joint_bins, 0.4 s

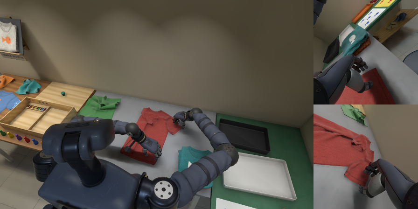R joints 80 44 -95 77 105 -44 -32, 624 -193 48, -1 0 -100, 56 83 -1, 42, tips 15 18 124, 21 76 126, 4 76 125, -13 76 122, -28 78 109. L joints 65 22 -84 113 70 -59 -6, 359 -82 52, 0 1 -100, 6 100 1, 41, tips 15 -19 124, 21 -75 125, 4 -75 125, -13 -76 122, -28 -78 109. Torso joints 640. Base. Camera -121 -270 1020, 66 20 -72, 27 -96 -2

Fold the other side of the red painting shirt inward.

126 126 127 128 125 131 132 114 128 128 128 128 128 128 128 128 128 128 128 128 128 128 128 125 122 124 122 126 130 122 111 128 128 128 128 128 128 128 128 128 128 128 128 128 128 128 128 128 128 128
